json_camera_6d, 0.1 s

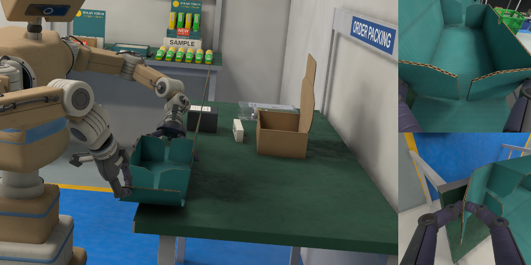R -162 128 1380, 24 63 74, 7 -77 63, 0, tips 0 -7 146, 0 7 146. L -97 61 1782, -12 62 -78, -98 -21 -2, 126, tips 0 90 136, 0 -90 136. Base. Camera 1347, 8 -96 -26
{"right": {"position": [-0.162, 0.128, 1.380], "rotation": [-0.968, 0.104, 0.228, 0.065, -0.773, 0.631], "gripper": 0.000, "thumb": [0.000, -0.007, 0.146], "index": [0.000, 0.007, 0.146]}, "left": {"position": [-0.097, 0.061, 1.782], "rotation": [0.180, -0.756, -0.629, -0.977, -0.213, -0.023], "gripper": 0.126, "thumb": [0.000, 0.090, 0.136], "index": [0.000, -0.090, 0.136]}, "base": [0.000, 0.000, 0.000]}

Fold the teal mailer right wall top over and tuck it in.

{"right": {"position": [-0.157, 0.093, 1.396], "rotation": [-0.973, 0.145, 0.179, 0.055, -0.610, 0.790], "gripper": 0.000, "thumb": [0.000, 0.015, 0.133], "index": [0.000, -0.024, 0.126]}, "left": {"position": [-0.097, 0.061, 1.782], "rotation": [0.182, -0.756, -0.629, -0.977, -0.213, -0.026], "gripper": 0.126, "thumb": [0.000, 0.088, 0.137], "index": [0.000, -0.087, 0.138]}, "base": [0.000, 0.000, 0.000]}
